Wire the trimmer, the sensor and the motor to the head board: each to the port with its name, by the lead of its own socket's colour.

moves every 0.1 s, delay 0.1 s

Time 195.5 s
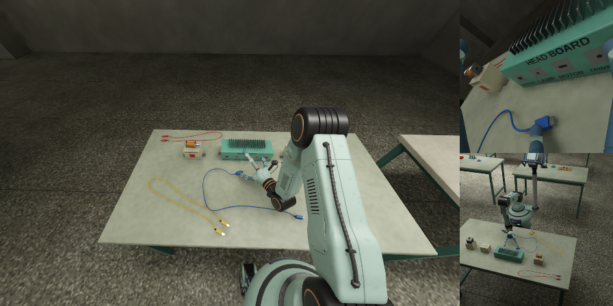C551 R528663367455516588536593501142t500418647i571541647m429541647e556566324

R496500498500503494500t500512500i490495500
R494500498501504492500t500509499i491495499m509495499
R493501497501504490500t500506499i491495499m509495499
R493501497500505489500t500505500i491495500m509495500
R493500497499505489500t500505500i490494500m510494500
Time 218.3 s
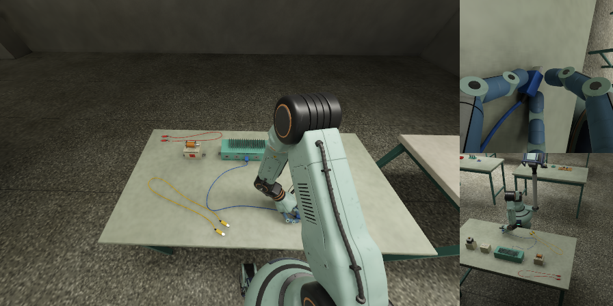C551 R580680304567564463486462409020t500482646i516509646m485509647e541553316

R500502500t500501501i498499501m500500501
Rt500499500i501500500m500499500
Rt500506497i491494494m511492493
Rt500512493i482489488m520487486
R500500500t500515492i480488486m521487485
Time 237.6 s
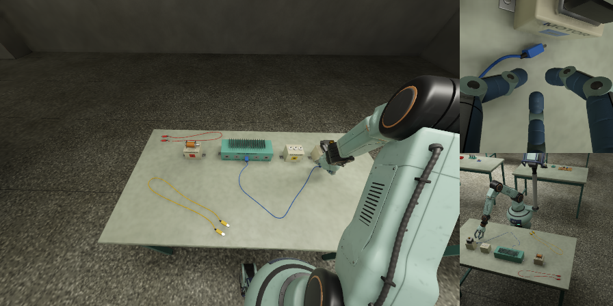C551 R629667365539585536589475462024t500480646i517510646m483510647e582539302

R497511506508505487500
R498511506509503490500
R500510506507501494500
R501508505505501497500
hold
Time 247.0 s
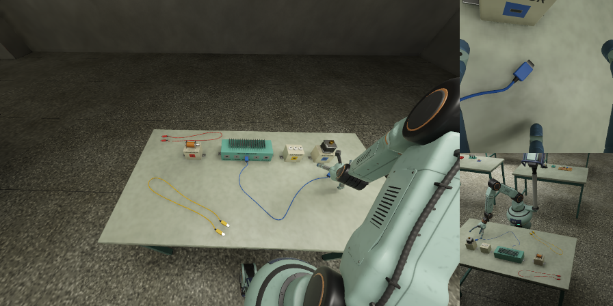C551 R637665354541573554585491448142t500417647i570540647m430540647e590538297

Rt500513500i490494500m510494500
R499501501499500499500t500512500i490494500m510494500
R499502500t500509499i491495499m509495499
R499502500499499499500t500506500i491495500m509495500
R499501500499499499500t500505500i490494500m509495500
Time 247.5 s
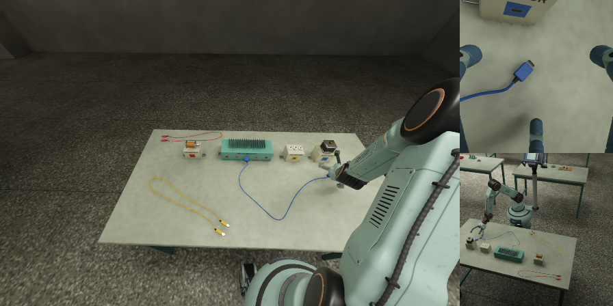C551 R637665354542573554585489448120t500431647i559534647m441534647e590538298

R499501500499500499500t500506500i490494500m510494500
R499502500498500499500t500507500i490494500m510494500
R499502500498499499500t500508500i490494500m510494500
R498502500499499498500t500508500i490494498m510494498
R498502500499500498500t500508500i490494494m510494494
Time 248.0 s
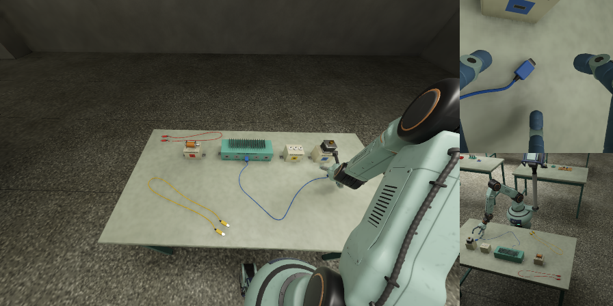C551 R636666354543573552585486450091t500442647i544525647m456525647e589538298

R498503500498500499500t500509500i490494490m510494490
R499503500498499499500t500509500i489494488m511494488
R499502499498499498500t500511494i490495491m510494491
R498502499498499498500t500512490i491495496m509495496
R498503500498499499500t500512488m508495499
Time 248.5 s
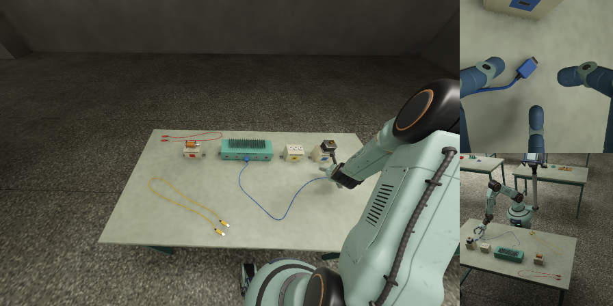C551 R635668354545574551585481451054t500456646i527515634m473515634e588539300

R498503500498500499500t500512491i496497500m505497500
R498503500498500499500t500509495i497498500m503498500
R498503500498499498500t500507498
R498503499498499498500t500505500
R498502499498500499500t500504500
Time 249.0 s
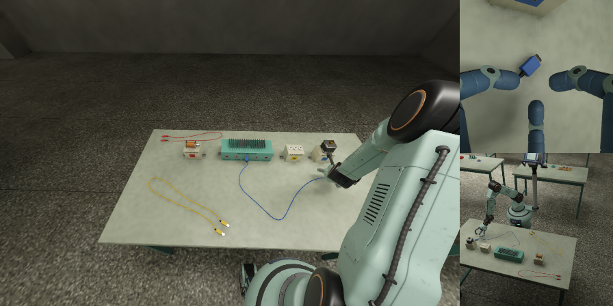C551 R634669354546574548585477453032t500474633i520511633m481511633e588540301

R498502499498499499500t500503500
R498503500498499499500
R498504500498500499500
R498503500498500499500
R499503499498499499500
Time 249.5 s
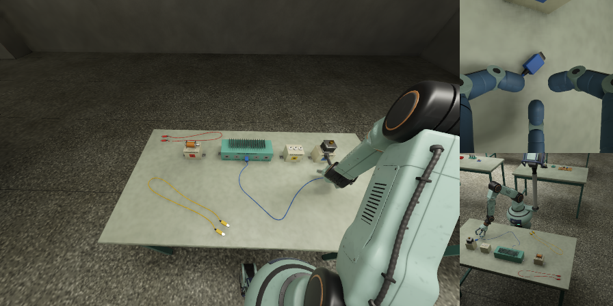C551 R633671354548575546585474455028t500478633i519511633m481511633e587541302

R499503499498499499500
R499503500498499499500
R498503500
R499503499499500499500
R499502499498500499500
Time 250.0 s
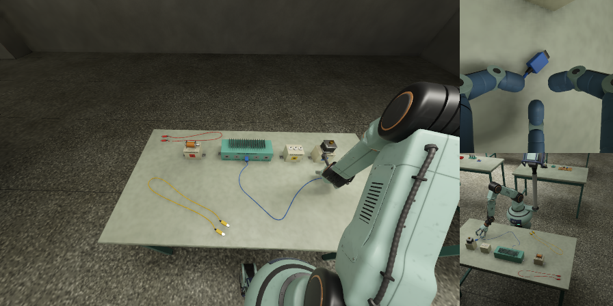C551 R632672353548576544585471457028t500478633i519511633m481511633e586542303

R499502500
R499502500499500500500
R500503500499499499500
hold
R500502501499500500500
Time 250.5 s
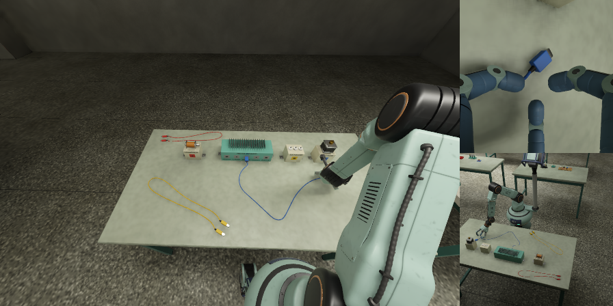C551 R632674353549576542585468458028t500478633i519511633m481511633e586543304

R500502501
R500502500
R500502500
hold
hold
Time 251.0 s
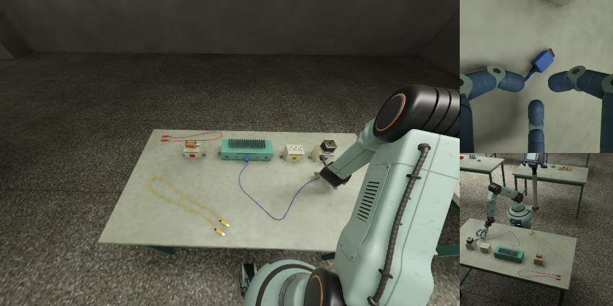C551 R632675353549576542585468458028t500478633i519511633m481511633e586544305

hold
R506503505
R512506510
R512507510
R509507508
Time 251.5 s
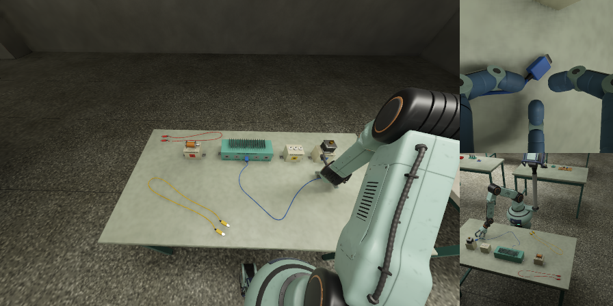C551 R635677356549576542585468458028t500478633i519511633m481511633e587546306

R506508505
R504508503
R503508502
R502507502t500504500i495498500m505498500
R501506501
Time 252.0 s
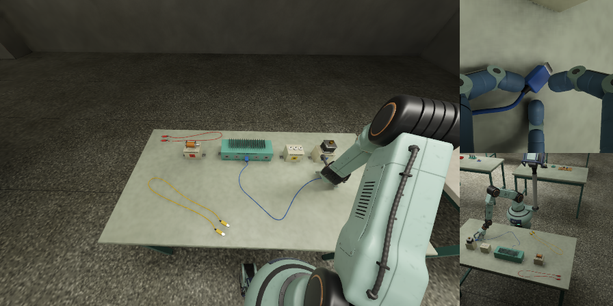C551 R638681358549576542585468458028t500478633i519511633m481511633e590550308

R500504500t500504500i495497500m505497500
R499503500t500504500i496497500m505497500
R500503500t500504500i496497500m505497500
Rt500504500i495497500m505497500
R501503500t500504500i495497499m505497499
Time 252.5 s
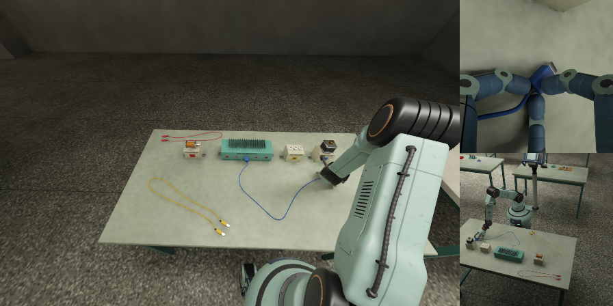C551 R638682359549576542585468458012t500485632i512507633m489507633e591552309

Rt500504500i495497499m505497499
Rt500504501i499500500m500499500
Rt500501499i497499498m502498498
R500502500t500503497i494496496m506496496
R500499500t500503497
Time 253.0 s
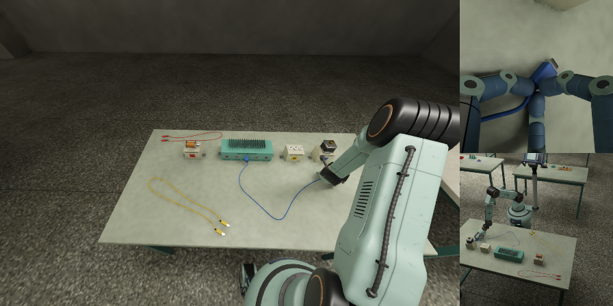C551 R638682359549576542585468458006t500489633i510506632m492505633e591552309

R500495500i494496497m506496496
R500490500t500505497i494497497m507496495
R500486500i496498498
R500484500t500504498i497499499m506496496
R500484500
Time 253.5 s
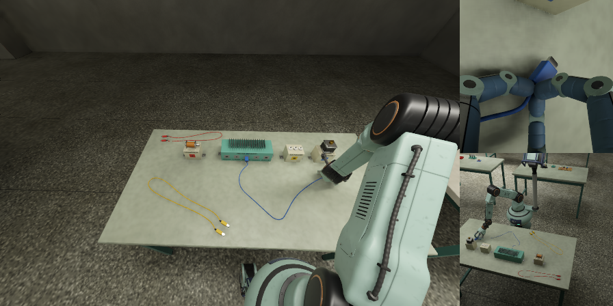C551 R638678358549576542585468458002t500489632i506503630m492505633e590549307

R500488500
R500492500
hold
hold
hold
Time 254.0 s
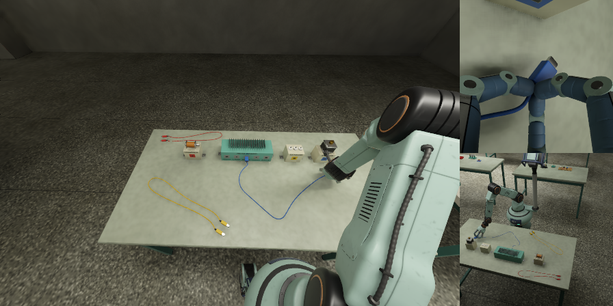C551 R638673358549576542585468458002t500489633i506503631m493505633e588545305

R500495500500496499500t500505497i496498498m507495495
R500491500501491499500m508495494
R500492500502488500500
R501495500502486500500t500506496i495498497
R501497501502485500500
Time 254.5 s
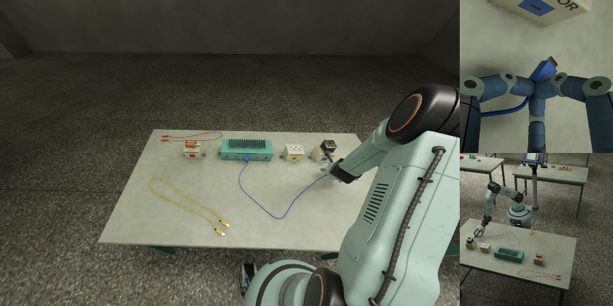C551 R638670359543575550590468470001t500489633i505502631m493505634e590542302

R500498501501486501500
R500500502501486502500
R500500503501485502500
R501502504501485502500
R501503505500485502500
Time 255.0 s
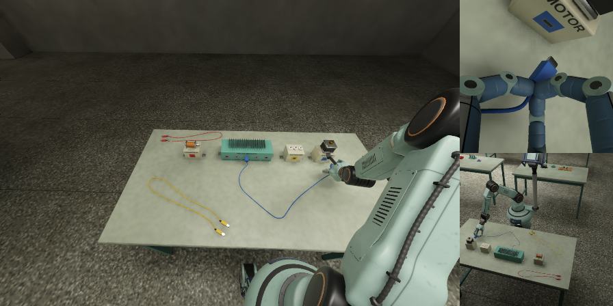C551 R637669360526575561595470495001t500489633i505502631m493505634e596542298

R500505506499485501500
R500506508499485501500
R500506510500488501500
R501506510500492500500
R500504506500495500500
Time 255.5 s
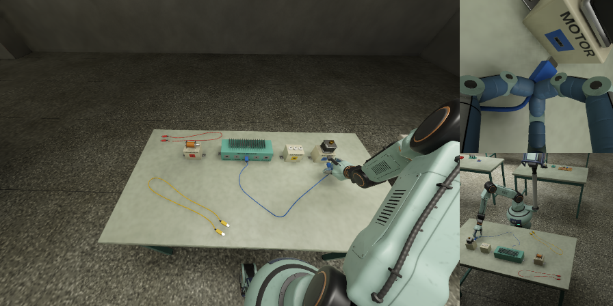C551 R637673365509576565594472519001t500489633i505502631m493505634e602546298

hold
R500500500
hold
R500500501
R499502506501500499500
R498504511502501499500
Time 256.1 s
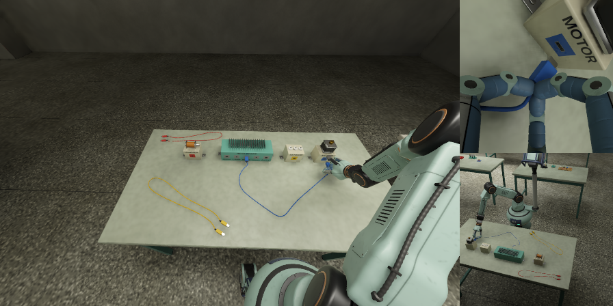C551 R637673366507576565594472522001t500489633i505502631m493505634e603548298

R499503511
R500501509
R500500507
R500500507
R500500507
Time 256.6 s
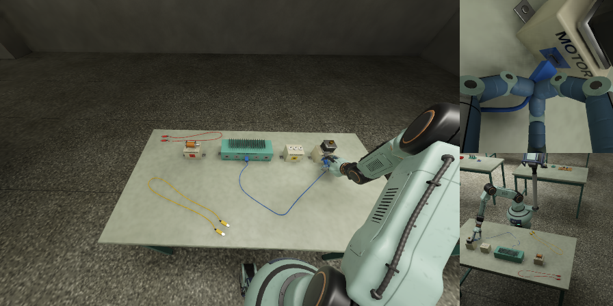C551 R637674371509575566593471521001t500489633i505502631m493505634e602550301

R500500507
Rt500507496i495498497m510494493
R501500505t500507495i494497496m511493492
Rt500508495i493497496
hold
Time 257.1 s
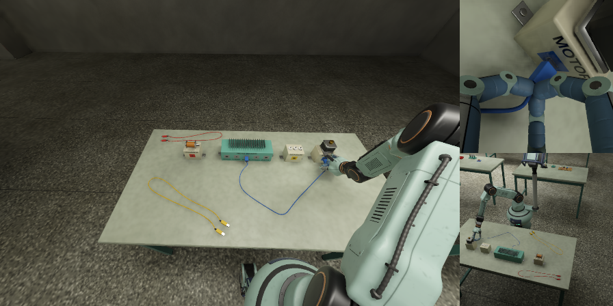C551 R637674372508575566594471521001t500489633i505502630m492505633e602551302

hold
R501500507
R501500509501499500500
R501500510
R502499511
R501499513
R501500514
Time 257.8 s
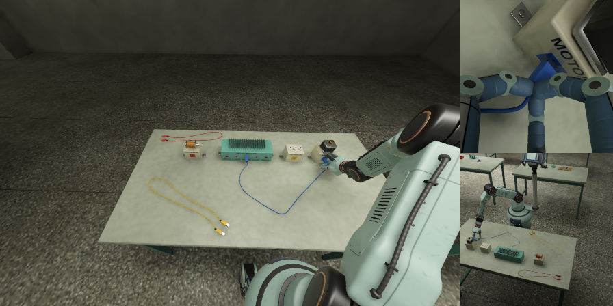C551 R637674373508575566593471521001t500489633i505501630m492504633e602551302

hold
hold
hold
R501499512
R501499513
hold
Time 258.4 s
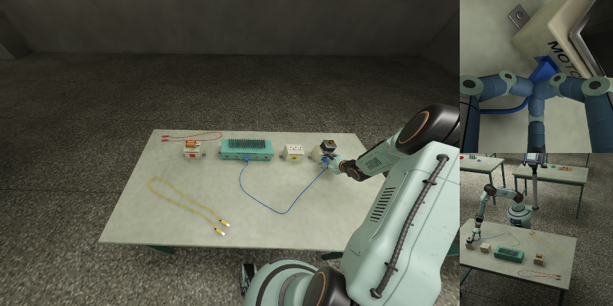C551 R637674374508575566593472521001t500488632i505501630m492504633e602552303

R501499513501500500500
R501500508
R501500504
R500500501
R500501498500500500500
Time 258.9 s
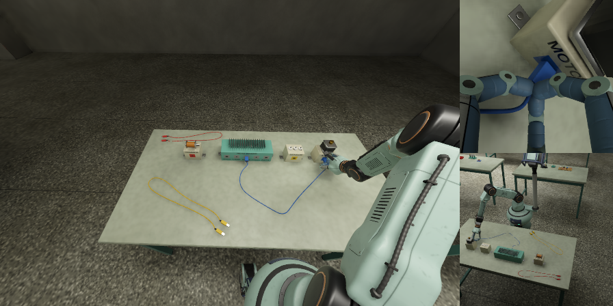C551 R637674374507574567593472521001t500488632i505501630m492504633e602552302

hold
Rt500507495i494498496m510494492
Rt500506496i495498497m509494493
hold
Ri496499497
R500500500t500502497i500501498m504497495
R500500502t500495499i507505501m496502498
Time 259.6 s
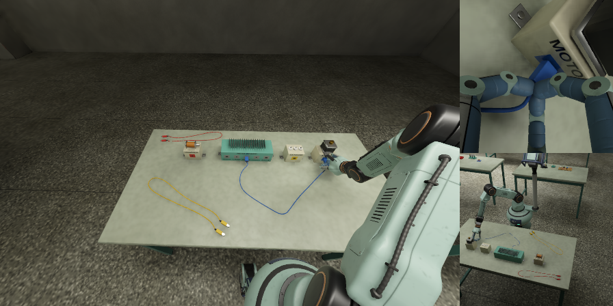C551 R637674373507574567593472521001t500489633i505502631m493505634e603551301

Rt500491500i512508502m490505499
Rt500490501m489505500
R500499500t500494501i508505502m493504501
R500498500t500498500
R500497499
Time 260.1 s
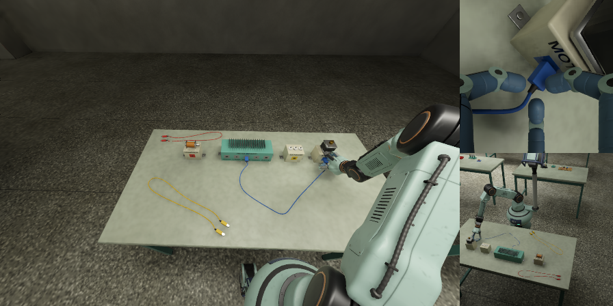C551 R637674373507574567593472521024t500479633i517510633m483510633e602552302

R500495497t500497500i504502500m497502500
R499491494t500497500i503502500
R499487492
R499482490
R499478488m499500500
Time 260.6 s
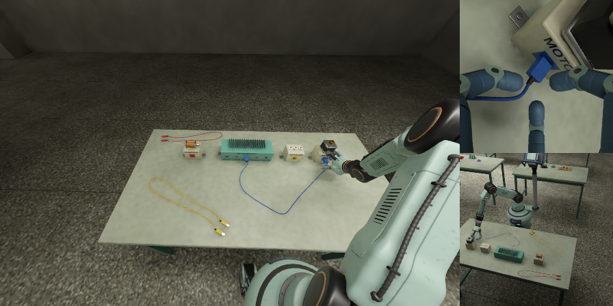C551 R637669371507574567593471521031t500476633i521512633m480512633e601548299

R499476487
R499475488
R499478491
R499484494
R500491497
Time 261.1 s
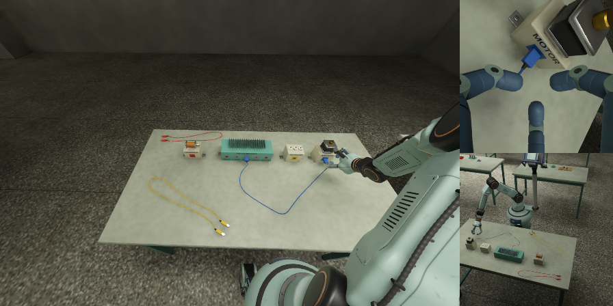C551 R636657365507574567593471521032t500476633i521512633m479512633e598537292

hold
hold
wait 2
B500503500
B500509500
B500515500
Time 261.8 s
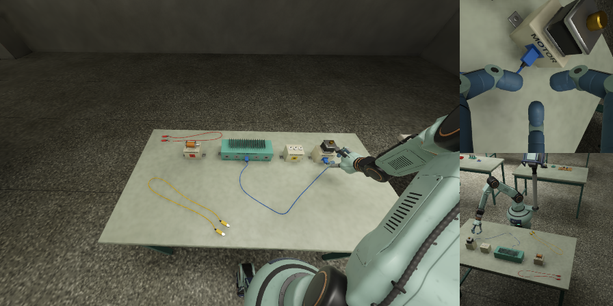C551 R636655364507574567593472522032t500476633i521512633m479512633e596536290

B500521501
B500526501
B501530501
R499500500 B501532501
B501534501
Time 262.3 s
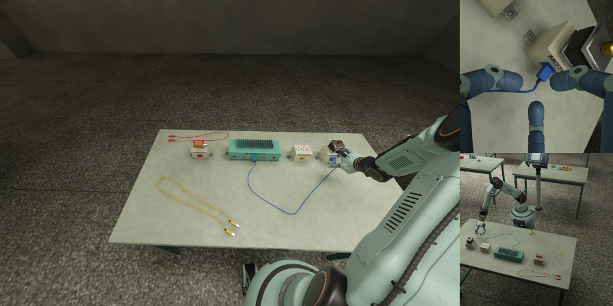C551 R636655364507574567593472522032t500476633i521512633m479512633e597536290

B500534500
B500535500
B501533501
B501530501
B500525501
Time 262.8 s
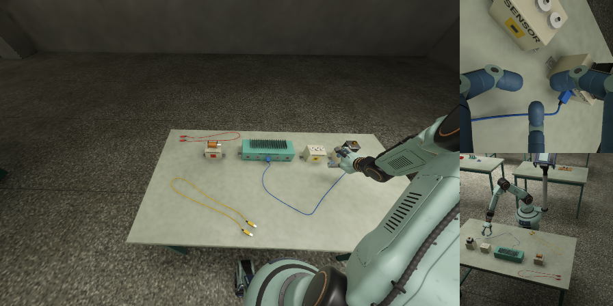C551 R636655364507574567593472521032t500476633i521512633m479512633e597535291

B500521500
B500516500
B500510500
hold
hold
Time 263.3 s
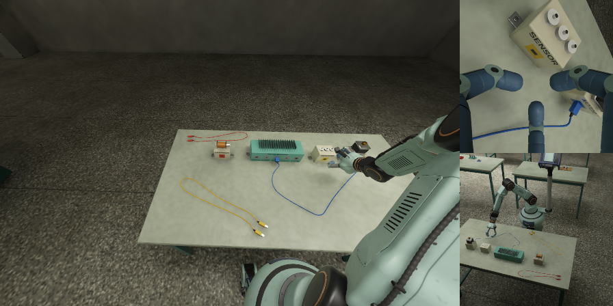C551 R636655364507574567593471521032t500476633i521512633m479512633e597535290

hold
hold
hold
hold
hold
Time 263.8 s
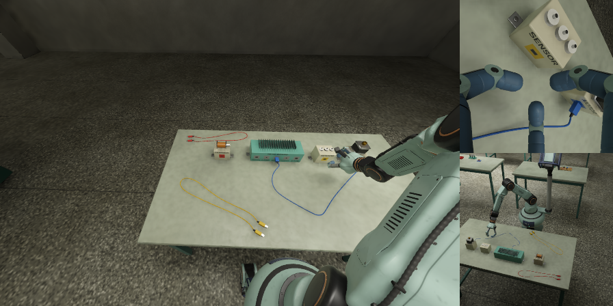C551 R636655364507574567593472522032t500476633i521512633m479512633e597535290

R500500495t500494500i505503500m495503500
R500500490t500490504i515509511m485509511
R500500488t500482512i520511514m480512514
R500500491t500481513
R499500495
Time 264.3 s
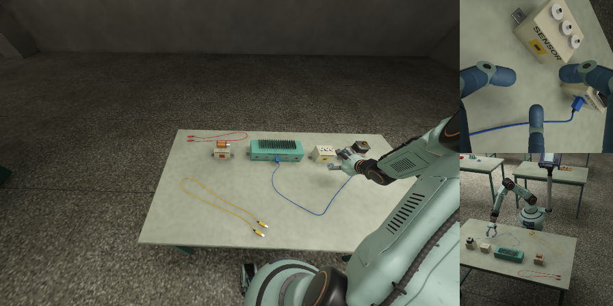C551 R636655361507574567593472521059t500465638i534520643m466520643e597535289

hold
Ri501501500
hold
hold
Rt500495501i504503501m495502501
Rt500484502i514508502m486508502
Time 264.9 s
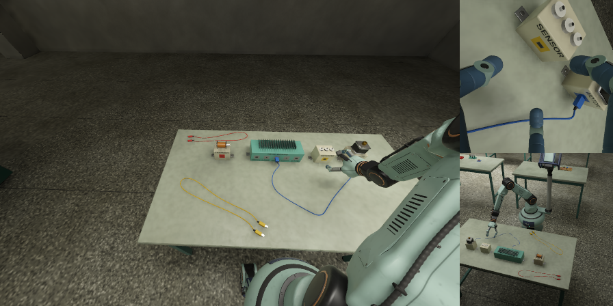C551 R636655359507574567593472522080t500452647i542524647m459524647e597534288

Rt500476501i523513501m477513501
Rt500474499i524514499m476514499
Rt500482498
Rt500489498
Rt500496499m498501499
